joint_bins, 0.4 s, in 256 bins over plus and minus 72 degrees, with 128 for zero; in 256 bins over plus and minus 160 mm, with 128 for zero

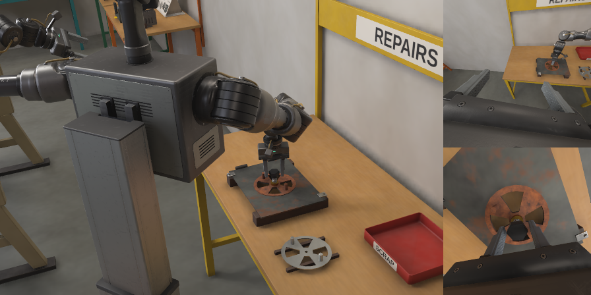R joints 56 3 -61 43 -78 -40 87, 571 -96 97, 0 0 -100, -50 87 0, 48. L joints 96 124 -58 137 -51 30 -98, 313 469 604, 77 -41 -49, -59 -75 -30, 110. Torso joints 931. Base. Camera -863 -826 1095, 73 49 -48, 51 -85 -9

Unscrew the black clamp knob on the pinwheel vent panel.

124 127 142 127 127 116 178 22 128 128 128 128 128 128 128 255 128 128 128 128
